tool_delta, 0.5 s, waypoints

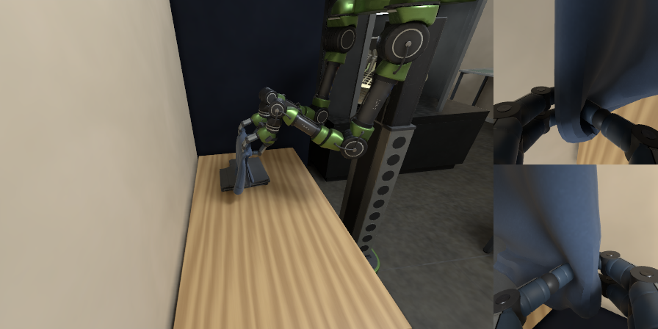R -44 466 1092, -80 59 -10, -59 -81 -7, 6, tips 0 -9 142, 12 13 146, -12 13 146. L -21 467 897, -80 59 -9, 59 81 7, 5, tips 0 9 141, 12 -14 146, -12 -13 145. Base. Camera 761, -2 51 86, 100 4 0

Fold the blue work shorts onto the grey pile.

R458534534500502499494t500514493i500485494m500486493 L542468530501498499495t500487494i500515494m500513495 B500500500
